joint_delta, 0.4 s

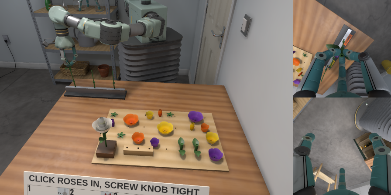R joints -1 136 8 108 -74 97 79, 348 -401 343, 0 0 -100, 0 100 0, 142, tips 0 -82 147, 71 41 147, -71 41 147. L joints 100 38 -88 87 -130 125 -50, 554 245 198, 3 6 -100, 57 -82 -3, 6, tips 0 10 146, 10 -6 146, -9 -5 146. Torso joints 312. Base. Camera 492 1307 672, -28 -76 -58, -94 34 0

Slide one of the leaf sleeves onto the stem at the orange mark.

L447509509528487458541494t500492496i490505494m510507494 B500500500
